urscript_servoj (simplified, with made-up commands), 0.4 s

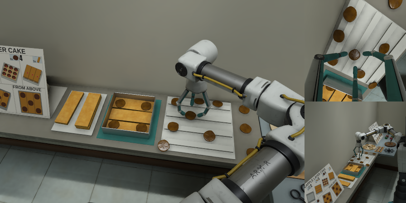R joints 109 54 -109 105 95 -80 -127, 601 -295 855, 0 0 -100, -100 5 0, 58, tips 0 -36 199, 30 17 199, -30 18 199. Torso joints 276. Base. Camera 8 -210 1610, 64 9 -77, 11 -99 -2
servoj([1.8977, 0.9401, -1.9056, 1.8410, 1.6586, -1.3944, -2.2248])
rq_move(171)
set_thumb([0.000, -0.036, 0.199])
set_index([0.030, 0.017, 0.199])
set_middle([-0.030, 0.018, 0.199])
set_torso([0.276])
set_base([0.000, 0.000, 0.0000])

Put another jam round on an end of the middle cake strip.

servoj([1.8576, 0.9424, -1.9160, 1.8331, 1.6248, -1.3608, -2.2308])
rq_move(170)
set_index([0.031, 0.017, 0.199])
set_middle([-0.031, 0.018, 0.199])
set_base([0.000, 0.000, -0.0001])
